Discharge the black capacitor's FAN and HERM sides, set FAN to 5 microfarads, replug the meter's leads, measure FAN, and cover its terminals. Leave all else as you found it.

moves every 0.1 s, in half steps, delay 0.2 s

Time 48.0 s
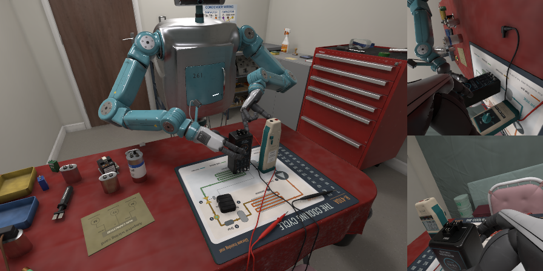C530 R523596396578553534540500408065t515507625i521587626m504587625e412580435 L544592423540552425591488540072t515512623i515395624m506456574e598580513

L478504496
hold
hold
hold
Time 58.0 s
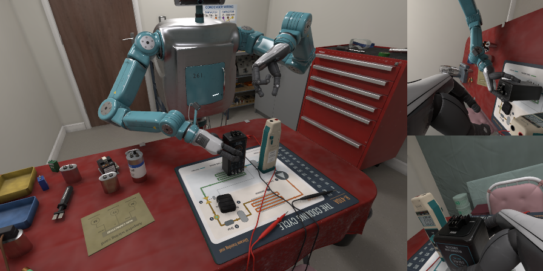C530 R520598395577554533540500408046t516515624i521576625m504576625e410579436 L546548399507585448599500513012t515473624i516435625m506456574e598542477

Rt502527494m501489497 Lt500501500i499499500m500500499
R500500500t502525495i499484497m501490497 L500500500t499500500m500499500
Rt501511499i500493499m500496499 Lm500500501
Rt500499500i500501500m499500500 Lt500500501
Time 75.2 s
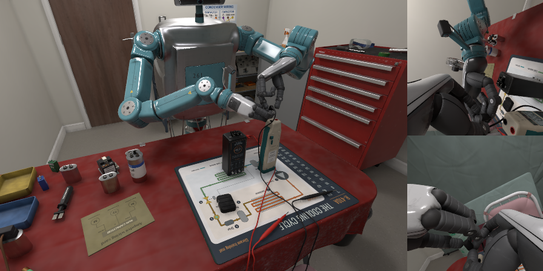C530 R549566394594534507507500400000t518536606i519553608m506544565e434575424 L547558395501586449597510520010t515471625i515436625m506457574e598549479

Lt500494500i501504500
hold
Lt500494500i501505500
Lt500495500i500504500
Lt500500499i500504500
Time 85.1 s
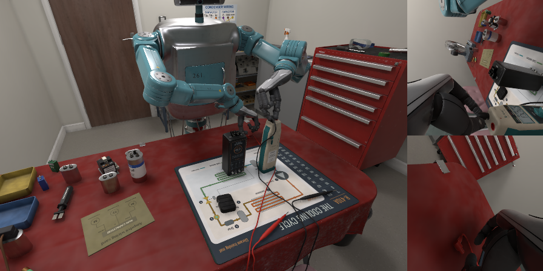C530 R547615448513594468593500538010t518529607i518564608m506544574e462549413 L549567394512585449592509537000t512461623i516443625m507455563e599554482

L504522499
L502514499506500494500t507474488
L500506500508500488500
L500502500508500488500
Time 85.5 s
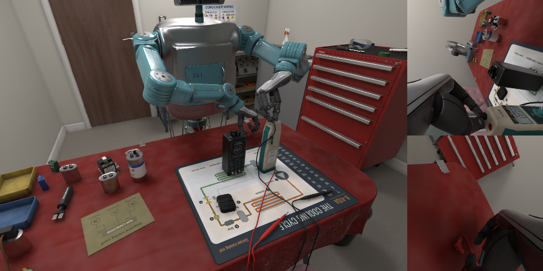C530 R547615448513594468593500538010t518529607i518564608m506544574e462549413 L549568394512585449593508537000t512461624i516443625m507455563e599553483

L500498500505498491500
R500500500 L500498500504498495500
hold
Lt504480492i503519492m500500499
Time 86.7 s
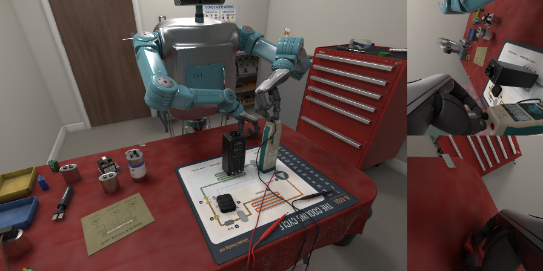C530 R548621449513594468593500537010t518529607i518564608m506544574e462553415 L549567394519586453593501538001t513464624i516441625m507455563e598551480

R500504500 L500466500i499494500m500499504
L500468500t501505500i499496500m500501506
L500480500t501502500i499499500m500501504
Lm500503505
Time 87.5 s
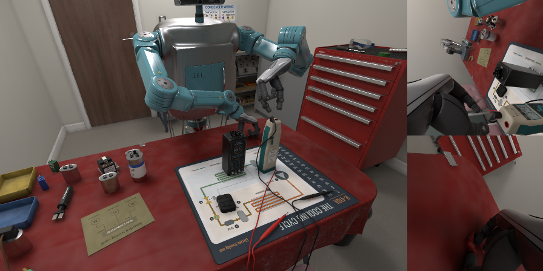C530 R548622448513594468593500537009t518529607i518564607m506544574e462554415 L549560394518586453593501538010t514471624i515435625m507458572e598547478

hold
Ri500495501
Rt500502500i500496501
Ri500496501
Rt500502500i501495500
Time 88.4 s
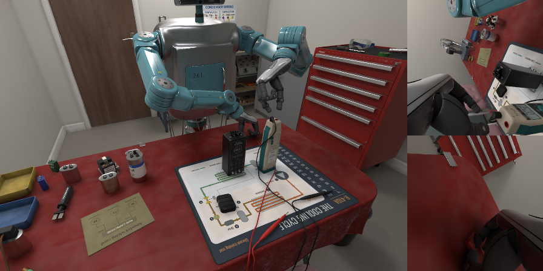C530 R548622449513594469593500537000t518536607i519555608m507544574e462554415 L549560394519586453593501538010t514471624i515435625m507457574e598547478

Rt501508496i501493496
R498502499m500500497 L502496501500498500500
R498492499m500500497 L504480507498484499500
R499478498502500501500m500500497 L504460514499470498500
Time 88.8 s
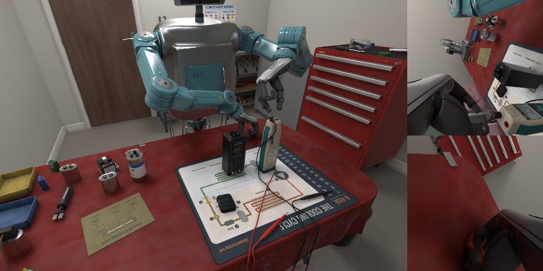C530 R548622449513594469593500537000t517537606i519553607m507544571e462554415 L549560394519586453593501538010t514471624i515435625m507457574e598547478

R502456492515504500500t501506497i501494497m500500497 L505450518499462498500
R502442486527510502500t501504498i501496498m500500497 L506448516499460498500
R503436482533512502500t501503499i501497499m500500497e484446478 L506450516498460499500
R501434482535512502500t500503499m500500497e482444478 L506454516498464499500
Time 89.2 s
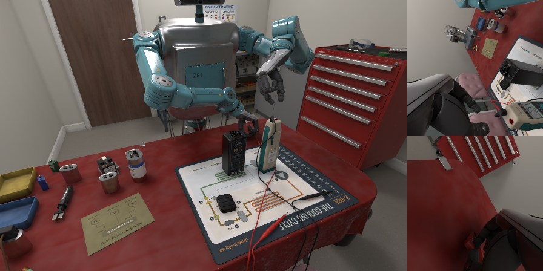C530 R548617448512595472593498536000t518537606i519553608m507544568e461551414 L551553397528586457584500554010t514471624i515435625m507457574e599543478

R503434482537512503500i500497498 L503470509498478499500
R502436480537512503500
R503436476537512503500
R502438473535512502500 L500500500
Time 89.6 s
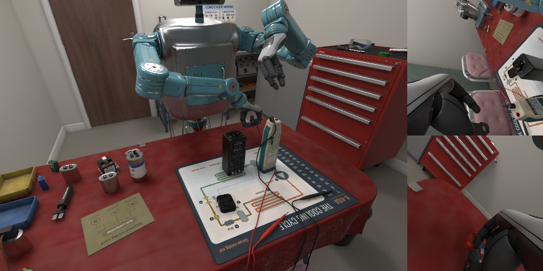C530 R548604445510599496596492526000t517537606i519553608m507544565e457540409 L552544400538585464568501573010t514471624i515435625m507457574e598537475

R502442473534516500500
R502450473532520499500m500500501
R502458473530522499500
R502462473528526498500
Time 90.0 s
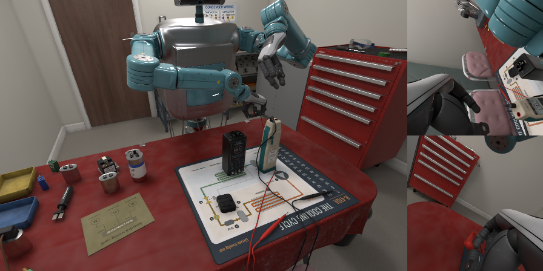C530 R548589440511597524598486511000t517537606i519553608m507544565e450535407 L552544400538585464568501573010t514471624i515435625m507457574e598537475

R500462473528526498500
R500462471526526497500
R501464469526526497500e476492497
R501464469526526497500
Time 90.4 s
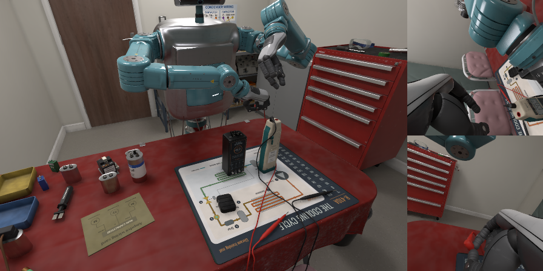C530 R549580435518590541598485490000t517537606i519553608m507544565e444535406 L552544400538585464568501573010t514471624i515435625m507457574e598537475

R500468466528526498500
R502470467526526497500
R502474467526528497500
R504476468526526495500
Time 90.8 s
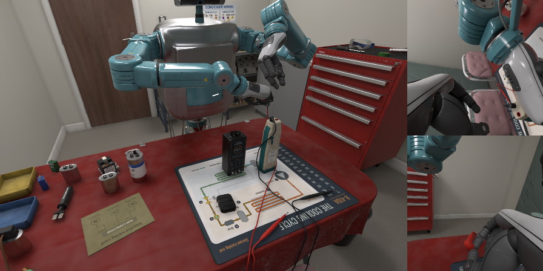C530 R549572428529580553594487468000t517537606i519553608m507544565e440534406 L552544400538585464568501573010t514471624i515435625m507457574e598537475

R503478463526526495500
R504480459527524494500
R508482452528522490500
R510488445527522485500
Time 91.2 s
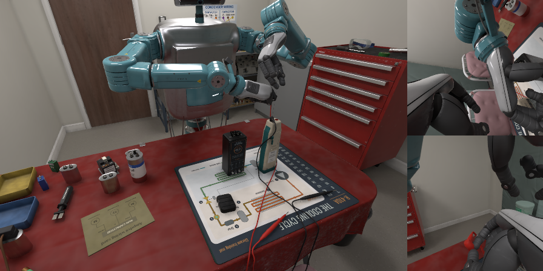C530 R550567422541569560586492450000t517537606i519553608m507544565e437535406 L552544400538585464568501573010t514471624i515435625m507457574e598537475

R514496441526522485500
R514504441526520485500
R515506442528520483500
R512508445526520485500e509540511
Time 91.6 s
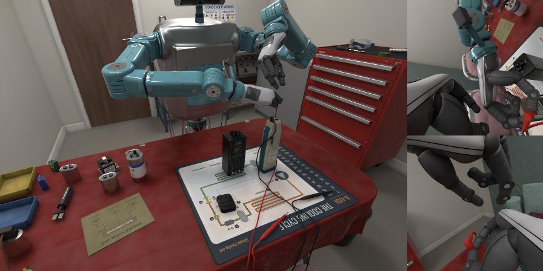C530 R553563411557552564576496435000t517537606i519553608m507544565e435541407 L552544400538585464568500573010t514471624i515435625m507457574e598537475

R509506465516512490500t501503498e506520506
Re503506503
hold
hold
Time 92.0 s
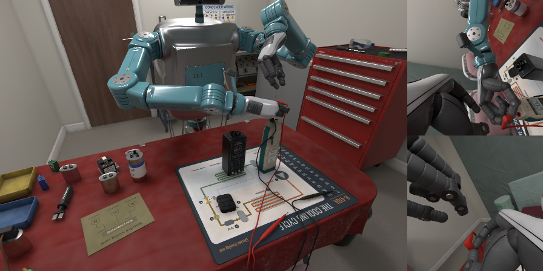C530 R556564400569534564568500426000t517537606i519553608m507544565e437549409 L552544400538585464568500573010t514471624i515435625m507457574e598537475

hold
hold
hold
L502522501496496501500
L506544500493494502500
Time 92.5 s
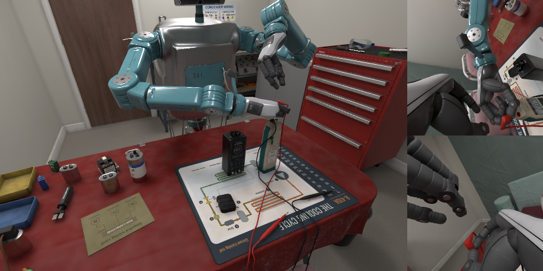C530 R556564400569534563567500426000t518537606i519553608m507544565e437549409 L552544400538585464568500573010t514471624i515435625m507457574e598537475

L508548500493494504500
L506540500493494502500
L502530499496496501500
L501520498
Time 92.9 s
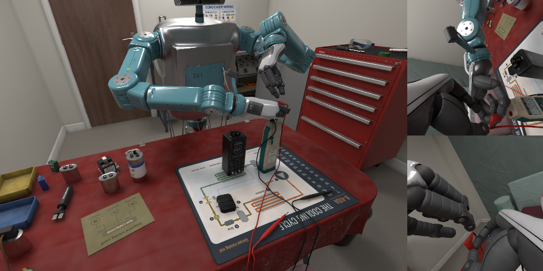C530 R556564400569534563567500426000t518537606i519553608m507544565e437549409 L554552400539584461565506576010t514471624i515435625m507457574e600544479

L501514498
L502512501
L502508501
hold
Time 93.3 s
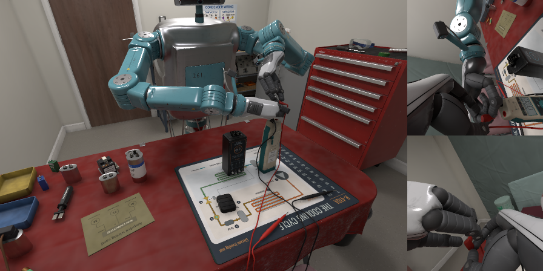C530 R556564400569534563567500426000t518537606i519553608m507544565e437549409 L554556400539583461564506576010t514471624i515435625m507457574e600546480

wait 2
Lt501495500i501504500
hold
Li500505500
Lt500496500i500504500
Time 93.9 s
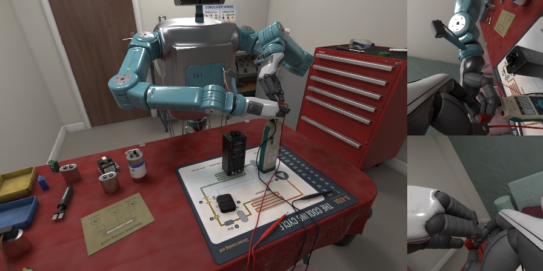C530 R556564400569534563567500426000t518537606i519553608m507544565e437549409 L554557400539583461564506576009t515470624i515436625m507457574e600547480

Lt500496500i500504500
Lt500501500i501505500
Li500503500
Lt501490497i501509497m499500499
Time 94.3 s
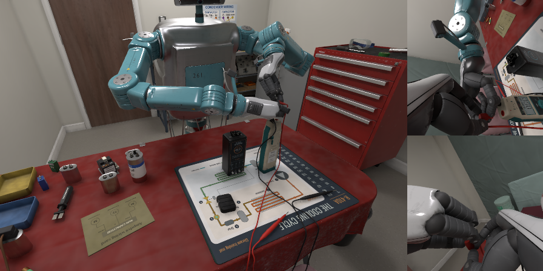C530 R556564400569534563567500426000t518537606i519553608m507544565e437549409 L554556400539583461564506576001t515465625i516441626m507457574e600547480

Lt502477492i503518492m500500497
Lt503470487i505525487
Lm500500497
Lm500500497
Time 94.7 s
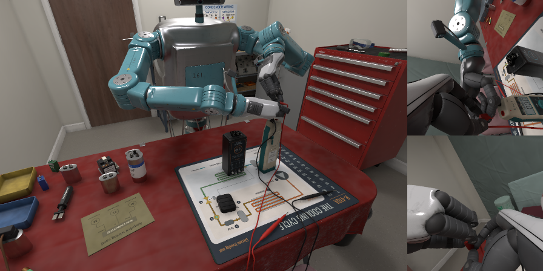C530 R556564400569534563567500426000t518537606i519553608m507544565e437549409 L554556400539583461564506576000t515465624i516444625m506457573e600547480

Lt504473488i505525487m500500497
Lm500500497
hold
Rt500502499i500498499 Lm500500497
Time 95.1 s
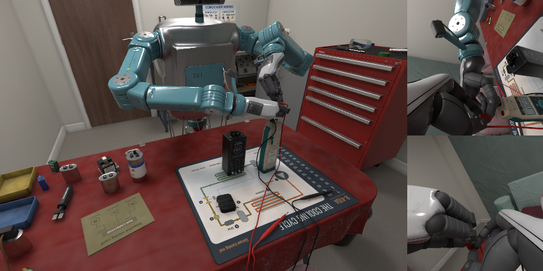C530 R556564400569534563567500426000t518537606i519553608m507544565e437549409 L554556400539583461564506576000t515463624i516444625m507456569e600547480

Rt500499500i500503500m500499503
Rt500495500i499509500m499500507
Rt500493501i499510500 Lm500499497
Ri499508500m500500505
Rt500497500m500500502
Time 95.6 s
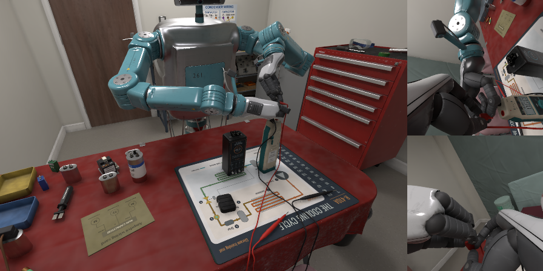C530 R556564400569534563567500426002t518534606i518559608m506543570e437549409 L554556400539583461564506576000t515463624i516444625m507456565e600547480

Rm500500502
hold
R494500494
R482500482
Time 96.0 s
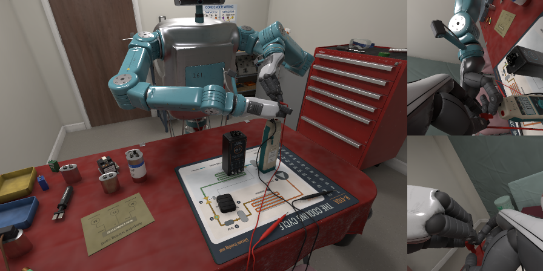C530 R556564400569534563567500426009t518530606i518564608m506543573e437549409 L554556400539583461564506576000t515463624i516444625m507455563e600547480

R472502475
R468502474
R467496471496502505500
R461490471490502512500
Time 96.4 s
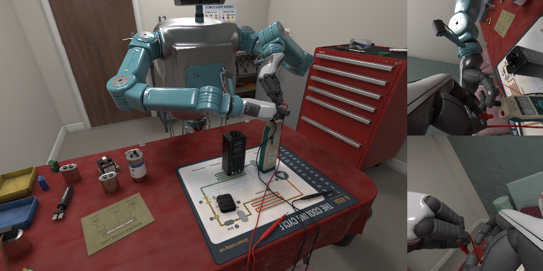C530 R552564397569534563567500426009t518530606i518564608m506544574e435550410 L554556400539583461564506576000t515463624i516444625m507455563e600547480

R454482472484502518500
R448476472478502523500
R446474471476504524500 L499504498502494501500
R448474472475504526500 L497512491504482499500
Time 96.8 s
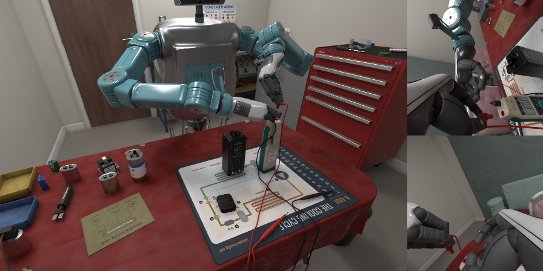C530 R544563391567544560566500425009t518530606i518564608m506544574e429545409 L554556400539583461564506576000t515463624i516444625m507455563e600547480

R448474472477502527500 L496518486504472499500
R448474472477502527500e475444501 L496520486504468499500
R447474474475504526500e472446504 L495522488507468498500
R447474474475504526500e473454506 L495520488507470498500
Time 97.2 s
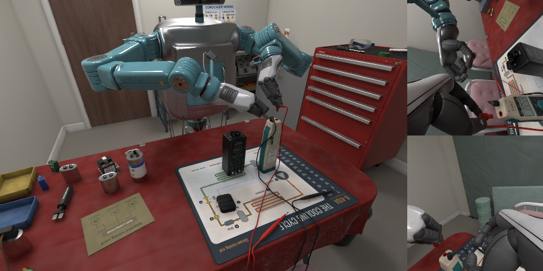C530 R530557384557567547564499423009t518530606i518564608m506544574e420530408 L554559398544584469552504585000t515463624i516444625m507455563e595547475

R458480479482502519500e486468504 L495514488502476499500
R481490488 L498506493
L500502500
hold
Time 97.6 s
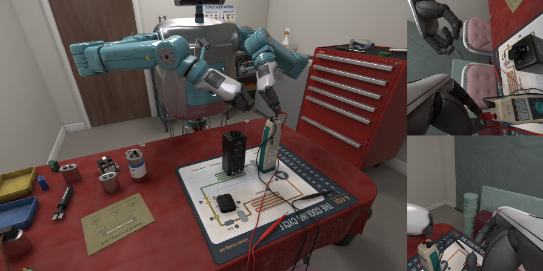C530 R520553378546582535563498422009t518530606i518564608m506544574e416523409 L553563396550585481535501594000t515463624i516444625m507455563e589547471

hold
L499502502495500496500
L501504504490500493500
L501506502492500493500
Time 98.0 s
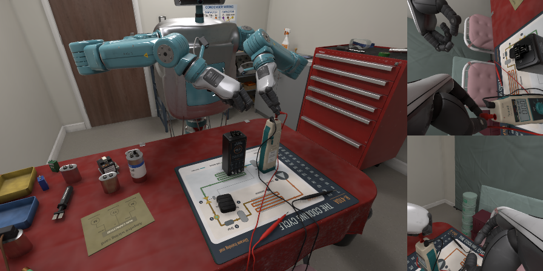C530 R520553378546582535563498422009t518530606i518564608m506544574e416523409 L553563396550584481535501594000t515463624i516444625m507455563e590547472

L502506501
hold
L500502500
hold
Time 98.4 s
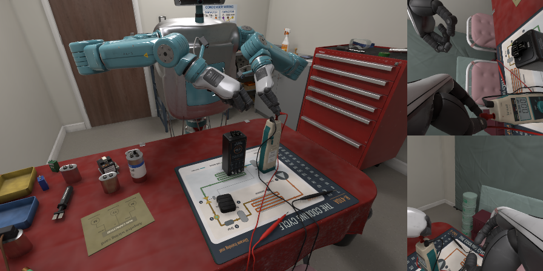C530 R520553378546582535563498422009t518530606i518564608m506544574e416523409 L553564397553582477535504594000t515463624i516444625m507455563e590548473

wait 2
L498500499
L498502499
L498504499
L500506500
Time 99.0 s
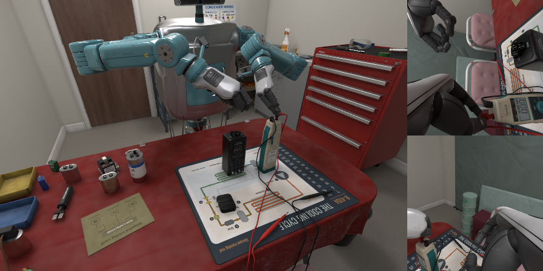C530 R520553378546582535563498422009t518530606i518564608m506544574e416523409 L553565397553582477535504594000t515463624i516444625m507455563e590549472

L500506500
L500506500
Lt506473488
hold
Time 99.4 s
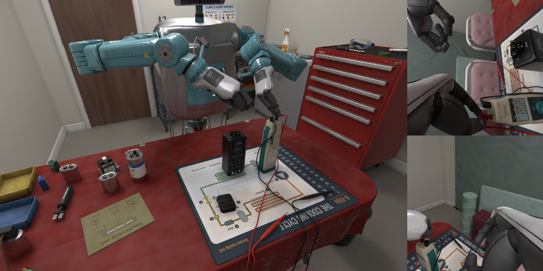C530 R520553378546582535563498422009t518530606i518564608m506544574e416523409 L553565397553582477535504594000t514463624i516444625m507455563e590549473

R500500500
hold
L502506501497498503500
L504510501494496506500
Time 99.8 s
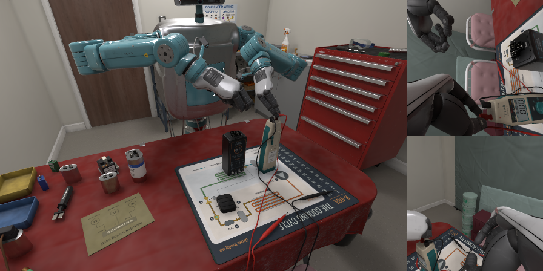C530 R520553378546582535563498422009t518530606i518564608m506544574e416523409 L553565397553582477535504594000t515463624i516444625m507455563e590549473

L504514501493498504500
L502518501495498503500
L502518501495500503500
L501520502495500503500
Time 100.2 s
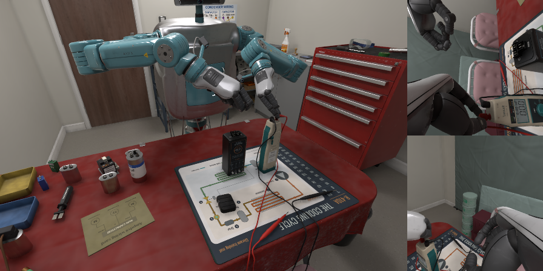C530 R520553378546582535563498422009t518530606i518564608m506544574e416523409 L553566397551582473533510594000t514463624i516444625m507455563e591551474

L503522503497500503500
L504526501499500502500
L502528501500500500500t509475489
L502528501
